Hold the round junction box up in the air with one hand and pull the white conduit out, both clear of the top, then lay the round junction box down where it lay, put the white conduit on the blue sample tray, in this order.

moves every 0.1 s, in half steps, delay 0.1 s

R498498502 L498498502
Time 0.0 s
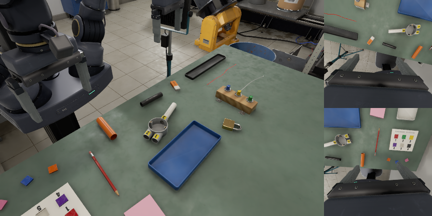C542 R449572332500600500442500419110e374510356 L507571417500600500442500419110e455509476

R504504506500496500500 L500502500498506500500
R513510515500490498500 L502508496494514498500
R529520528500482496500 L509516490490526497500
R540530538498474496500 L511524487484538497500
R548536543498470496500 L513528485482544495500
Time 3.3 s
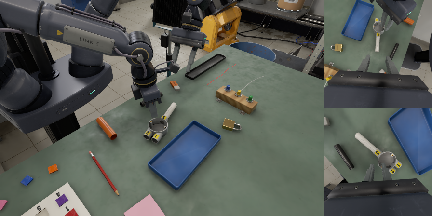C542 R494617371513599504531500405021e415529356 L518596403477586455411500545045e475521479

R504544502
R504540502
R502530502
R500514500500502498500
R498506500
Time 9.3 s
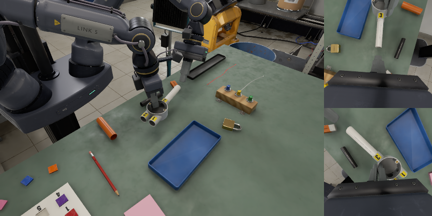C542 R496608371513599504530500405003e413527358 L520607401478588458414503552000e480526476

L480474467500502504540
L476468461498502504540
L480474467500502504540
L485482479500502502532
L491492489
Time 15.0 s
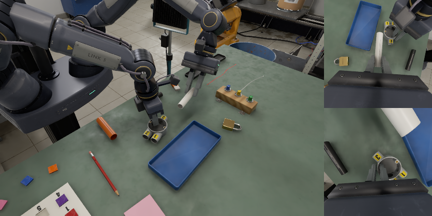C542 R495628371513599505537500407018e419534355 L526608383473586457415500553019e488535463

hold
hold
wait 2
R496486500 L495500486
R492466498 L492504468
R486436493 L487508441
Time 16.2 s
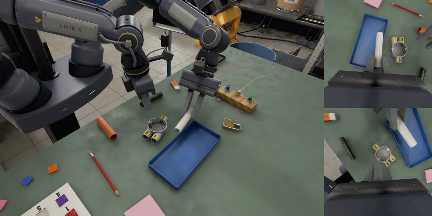C542 R489604366514599505537500407022e407524355 L522612359473586458415500553019e490544446

R490486493 L499552442
R496494500 L502552460
L503542480
L502532492
L502520498
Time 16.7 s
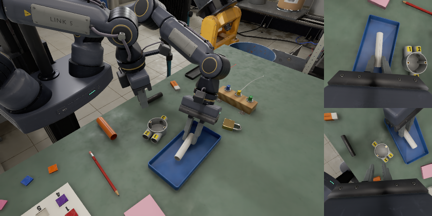C542 R487601365513599505537500407022e404522354 L522625347473586458415500553019e490557433

L500512498
hold
hold
L498498502
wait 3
L498498502
hold
R500500502
L498498502
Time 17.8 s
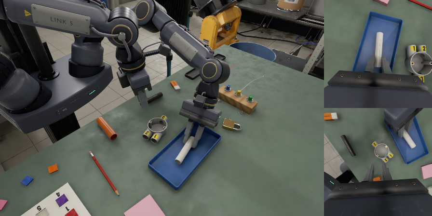C542 R487601365513599505537500407022e404522354 L523628347473586457415500553019e491559432

hold
hold
L498498502500500500521
hold
hold
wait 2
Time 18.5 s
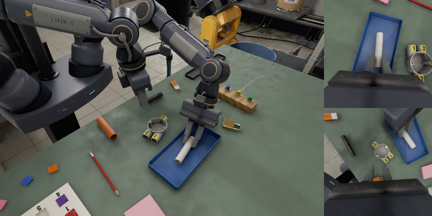C542 R487601365513599505537500407022e404522354 L523628347473586457415500553026e491559432

hold
L500490504
L505476512
L507454522
L502430534
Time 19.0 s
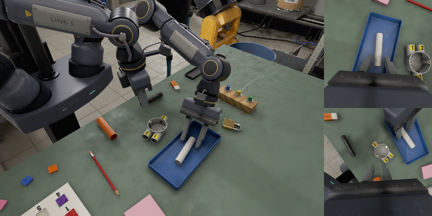C542 R487601365513599505537500407022e404522354 L524626348473586457415500553040e491558433

L498414542
L490412544
L486430535
R498498500 L489452523
L491474512
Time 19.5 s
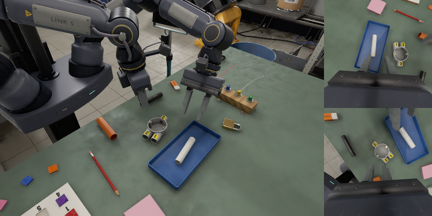C542 R487601365513599505537500407022e404522354 L523606358474586457415500553040e489544443

hold
hold
hold
hold
hold
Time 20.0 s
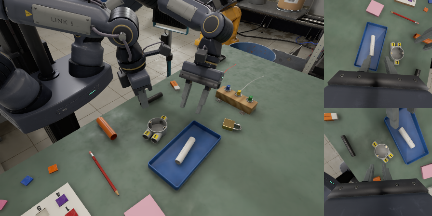C542 R487601365513599505537500407022e404522354 L522603359473586457415500553040e488542444

hold
hold
L498498502
hold
hold
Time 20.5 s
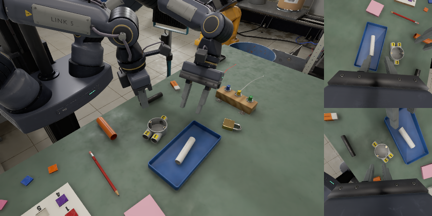C542 R487601365513599505537500407022e404522354 L522603359473586457415500553040e488542444

hold
hold
hold
hold
hold
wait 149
done
